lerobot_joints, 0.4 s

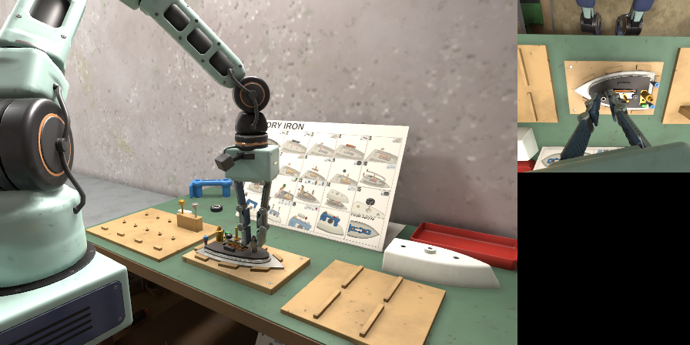R joints -42 35 -56 124 44 44 118, 421 -31 910, 0 0 -100, -31 95 0, 19. Torso joints 369. Base. Camera -108 -480 1204, 75 62 -23, 63 -78 -2
{"j1.pos": -41.9, "j2.pos": 35.4, "j3.pos": -55.9, "j4.pos": 123.8, "j5.pos": 44.2, "j6.pos": 43.8, "j7.pos": 118.3, "grip.pos": 14, "t1.pos": 368.6, "forward.pos": 0.0, "left.pos": 0.0, "turn_left.pos": 0.0}

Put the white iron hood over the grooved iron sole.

{"j1.pos": -42.1, "j2.pos": 33.5, "j3.pos": -59.5, "j4.pos": 120.6, "j5.pos": 39.8, "j6.pos": 48.5, "j7.pos": 120.2, "grip.pos": 14, "t1.pos": 368.5, "forward.pos": 0.0, "left.pos": 0.0, "turn_left.pos": 0.0}
